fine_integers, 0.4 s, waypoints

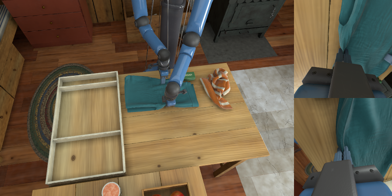R 408 70 17, 13 6 -99, 90 41 14, 9. L 580 148 18, -13 -6 -99, -90 -41 14, 6. Base. Camera 1223 201 1107, -51 -15 -85, -28 96 0
40756,6963,1676,16486,25736,1856,867,57987,14789,1803,25427,-16290,-1114,629,0,0,0

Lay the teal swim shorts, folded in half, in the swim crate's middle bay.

40752,6886,2703,16511,25782,1796,404,57936,14834,2893,25416,-16281,-1152,666,3,9,-4
